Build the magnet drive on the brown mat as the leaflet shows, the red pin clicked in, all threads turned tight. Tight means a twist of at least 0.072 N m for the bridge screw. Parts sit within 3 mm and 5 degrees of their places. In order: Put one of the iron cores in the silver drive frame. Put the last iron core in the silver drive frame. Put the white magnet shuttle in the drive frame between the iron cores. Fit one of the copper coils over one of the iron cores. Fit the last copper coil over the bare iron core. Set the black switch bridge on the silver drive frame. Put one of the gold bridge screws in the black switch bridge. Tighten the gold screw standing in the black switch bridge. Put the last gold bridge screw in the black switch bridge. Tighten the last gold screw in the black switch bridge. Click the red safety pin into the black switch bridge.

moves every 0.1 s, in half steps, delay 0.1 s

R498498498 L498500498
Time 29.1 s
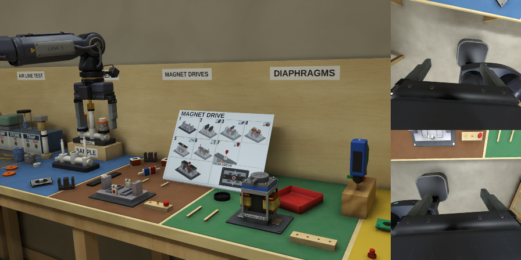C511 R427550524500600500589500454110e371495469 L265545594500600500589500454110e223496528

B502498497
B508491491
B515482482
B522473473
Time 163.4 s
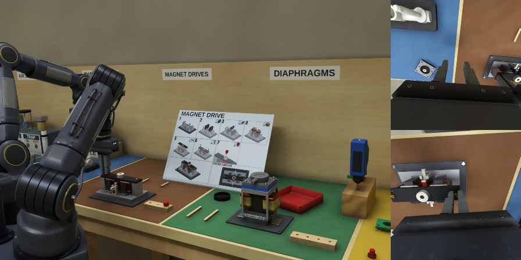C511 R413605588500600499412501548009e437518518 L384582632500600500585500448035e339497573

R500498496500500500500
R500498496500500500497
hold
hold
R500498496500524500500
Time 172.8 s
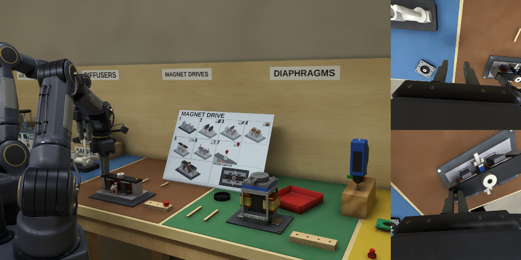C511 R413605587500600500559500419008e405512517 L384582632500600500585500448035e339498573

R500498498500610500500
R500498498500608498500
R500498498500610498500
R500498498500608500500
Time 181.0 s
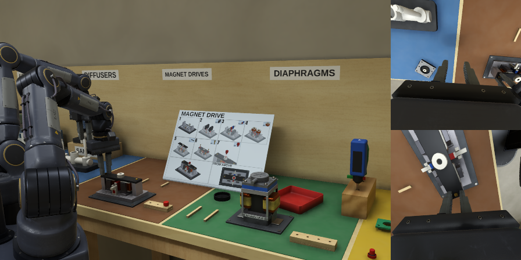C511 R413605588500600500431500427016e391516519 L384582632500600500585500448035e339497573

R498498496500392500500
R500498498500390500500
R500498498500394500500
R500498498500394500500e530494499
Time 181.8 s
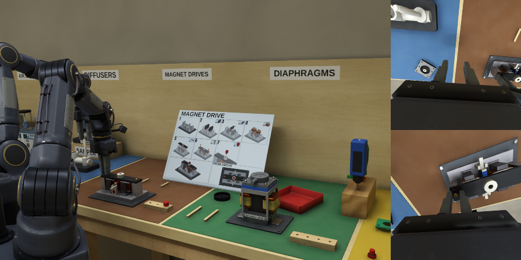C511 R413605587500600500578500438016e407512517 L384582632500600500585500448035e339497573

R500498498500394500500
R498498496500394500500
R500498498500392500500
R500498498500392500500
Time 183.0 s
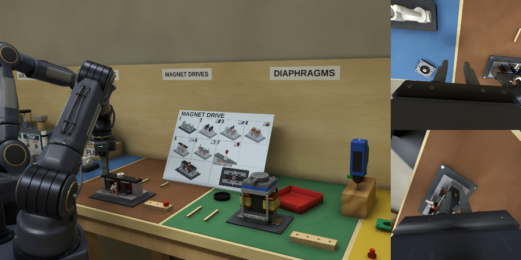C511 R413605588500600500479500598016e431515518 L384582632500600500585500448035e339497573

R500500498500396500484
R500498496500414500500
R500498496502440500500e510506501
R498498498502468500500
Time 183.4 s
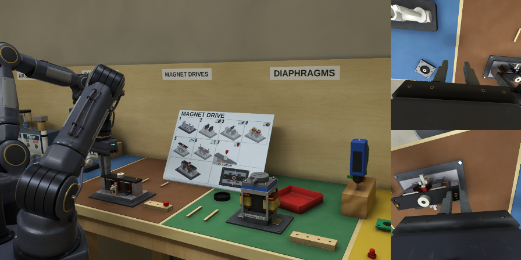C511 R413605587500600499417501556016e437518518 L384582632500600500585500448035e339497573

R498498498500490500500
hold
hold
hold
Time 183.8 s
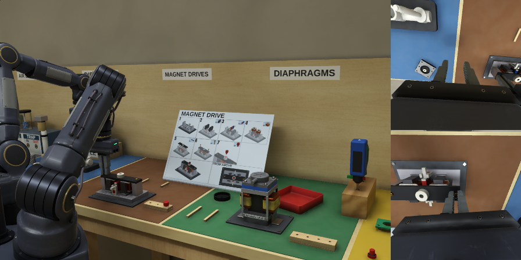C511 R413605587500600500410500544008e437518518 L384582632500600500585500448035e339498572

hold
R500498498500524500500
R500498498500550500500
R500498498500576500500
R500498498500596500500
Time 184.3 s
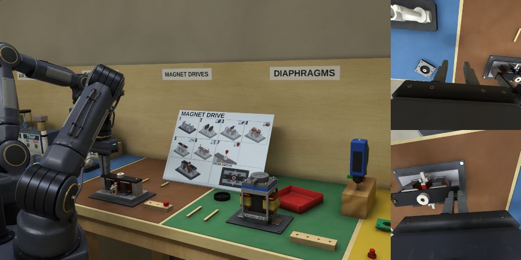C511 R413605587500600500420500560007e436518518 L384582632500600500585500448035e339498573

R500498498500606500500
R500498498500604500500
R500498498500578498500
R500498498500550498500
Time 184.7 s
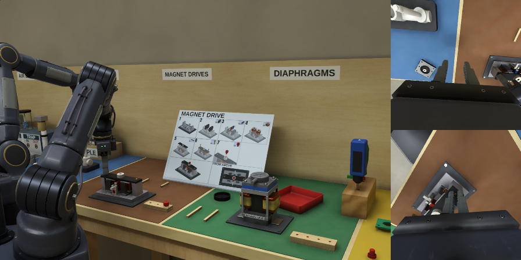C511 R413605587499600499482500598007e430515518 L384582632500600500585500448035e339498573

R500498498502538500500
R500498498502536500500
R500498498500536500500
R500498498500540500500
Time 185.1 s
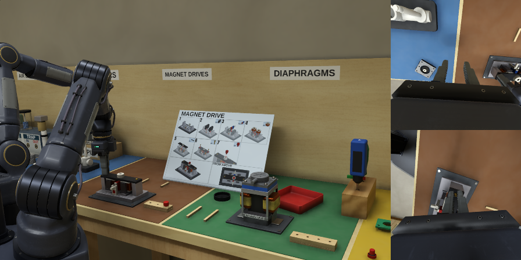C511 R413605587500600500513500599007e427514517 L384582632500600500585500448035e339498573

R500498498500566500500
R500498498500592500500
R500498498500606498500e458490500
R500498498500604498500
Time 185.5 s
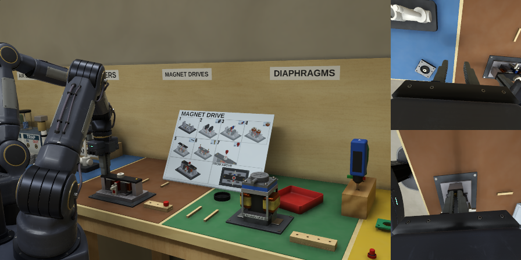C511 R413605587499600500561501579007e423513517 L384582632500600500585500448035e339498573

R500498498500576500500
R500498498502550500500
R500498498502538500500
R500498498500536500500
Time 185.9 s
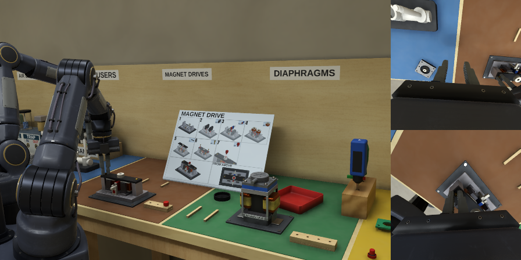C511 R413605587500600500595500530007e417511517 L384582632500600500585500448035e339497573

R500498498500534500500
R500498498500540500500
R500498498500566500500
R500498498500592498500
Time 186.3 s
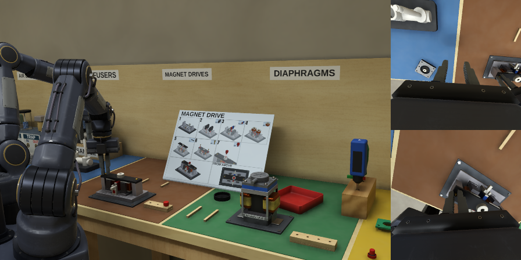C511 R413605587500600500600500502007e414511517 L384582632500600500585500448035e339497573

R500498498500604498500
R500498498500602500500e458504502
R500498498502578500500
R500498498502550498500
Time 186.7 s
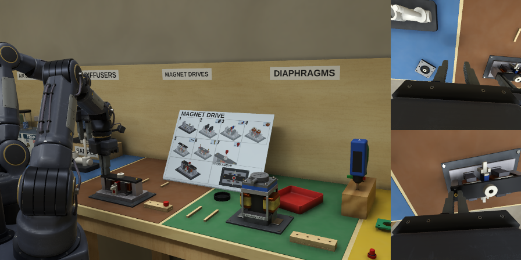C511 R413605587500600500575500434007e406512517 L384582632500600500585500448035e339497573

R500498498500538500500
R500498498500534500500
R500498498500534500500
R500498498500490500500
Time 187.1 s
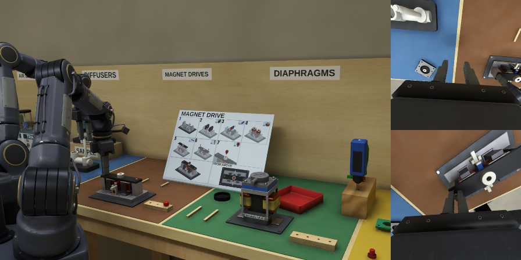C511 R413605587500600500552500414007e403512518 L384582632500600500585500448035e339497573

hold
hold
hold
hold
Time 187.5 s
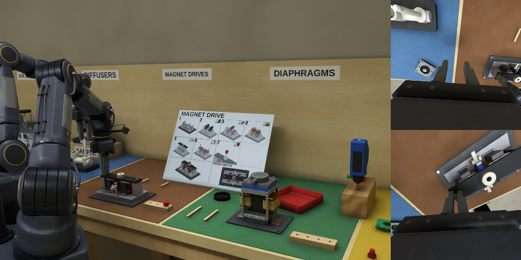C511 R413605587500600500553500415007e403512518 L384582632500600500585500448035e339497573

R500498498500500500510
R500498498500500500509
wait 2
R498500496
R498502496
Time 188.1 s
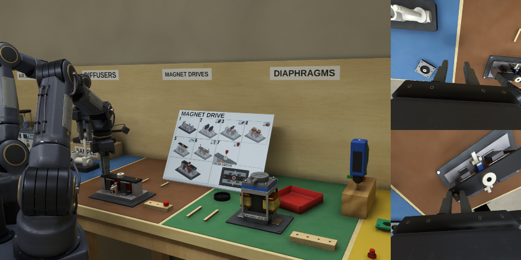C511 R413605588500600500553500415016e404512518 L384582632500600500585500448035e339497573

R498504496502500500484
hold
R500502496500500500500
hold
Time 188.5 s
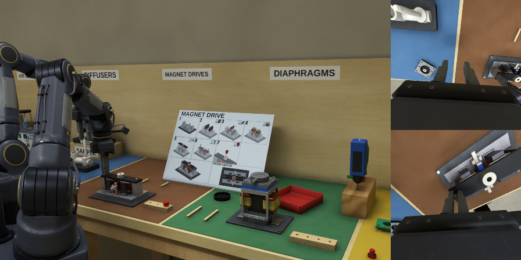C511 R413606587500600500553500415008e403512517 L384582632500600500585500448035e339497573

R500502496500508500500
R500502498500528500500
R500502498500550500500
R500502498500576500500
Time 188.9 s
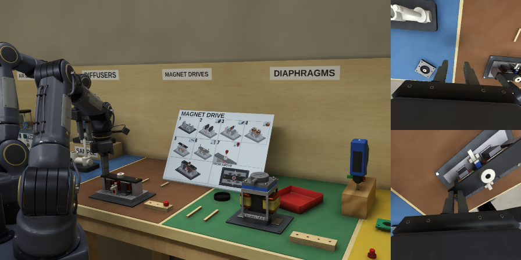C511 R413606587500600500540500408008e403512518 L384582632500600500585500448035e339497573

R500502498500594500500
R498502498500600500500
R498502498500602500500
R500502498502600500500e461516505
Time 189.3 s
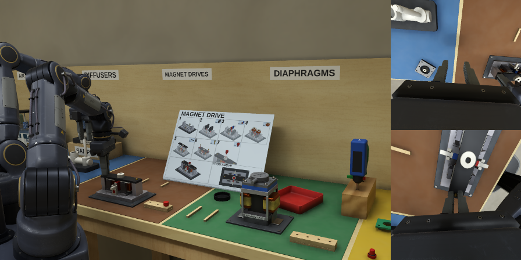C511 R413606587500600500473500404008e396514518 L384582632500600500585500448035e339497573

R500502498502600500500
R500502496500600500500
R500502496500594500500
R500502498500574500500
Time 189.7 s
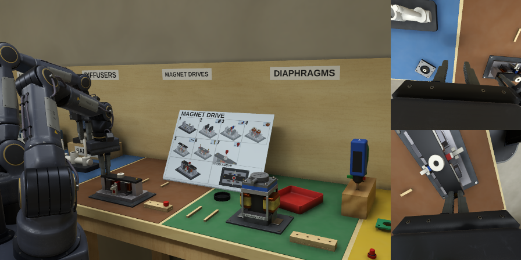C511 R413606587500600500420500440008e389517519 L384582632500600500585500448035e339497573

R500502498500550500500
R500502498500524500500
R500502496500508500500
hold
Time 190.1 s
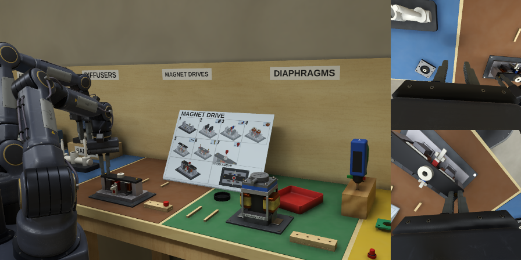C511 R413606587500600500403500475008e386519519 L384582632500600500585500448035e339497573

hold
R500498498500500500500
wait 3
R500498498500500500510
R500500496
hold
hold
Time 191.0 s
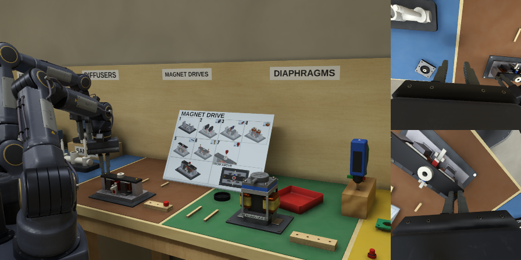C511 R413606587500600500403500476008e386519519 L384582632500600500585500448035e339497573

hold
R500502498
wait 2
R500500498
hold
R500496498
R502480496
R507464493502496500503
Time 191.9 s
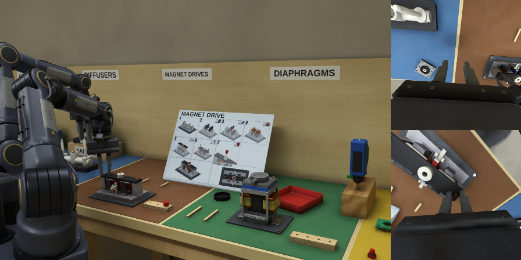C511 R413606587500600500403500476018e386519519 L384582632500600500585500448035e339497573

R524458478502476500500
R546464460500456500506
R565480448500440500500
R574494440500430500506
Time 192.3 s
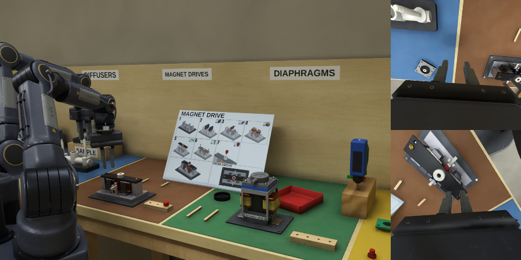C511 R419598583500600500409500459022e390513515 L384582632500600500585500448035e339497573

R578498439500426498500
R580498437500424498504
R580498435500424500500
R578498437500426500503
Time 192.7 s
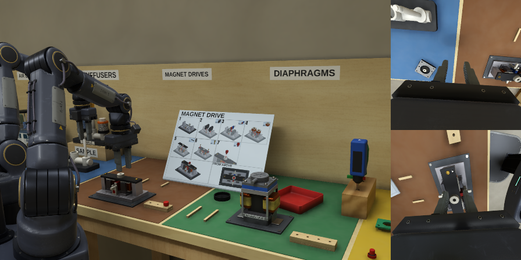C511 R436597570500600501444501417032e404504507 L384582632500600500585500448035e339497573

R580498437500424500500
R580500437500424500504
R580500437500424498500e560488463
R578500437500424498503
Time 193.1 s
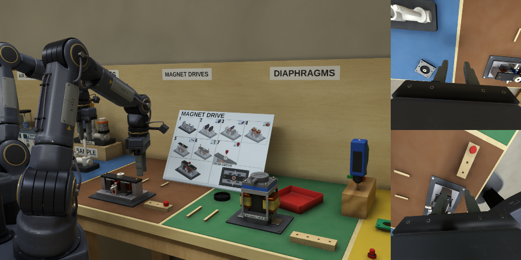C511 R454597557499600501498501400039e419499498 L384582632500600500585500448035e339497573

R571508442498426500500
R563520451498436500500
R539546467500462498500
R516562483
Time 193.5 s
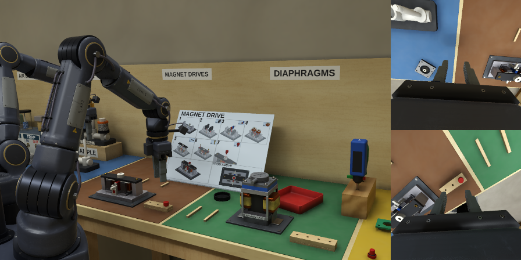C511 R468599546499600500545500411042e432498491 L384582632500600500585500448035e339497573

R503558494
R500542498
R500520498
hold
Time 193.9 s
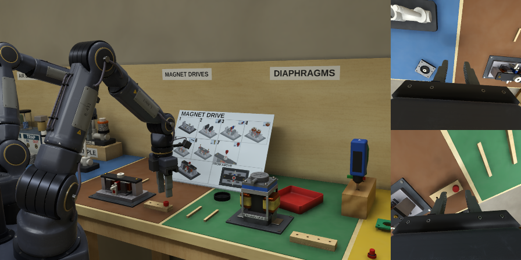C511 R472611543500600500555500416042e436501495 L384582632500600500585500448035e339497573

R498498498
hold
R500502498500500500488
R500516498
R500528500
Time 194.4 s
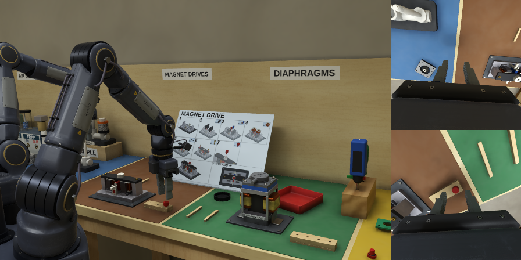C511 R472613543500600500555500416042e436501496 L384582632500600500585500448035e339497573

R500528500
R500524498
R500514496
hold
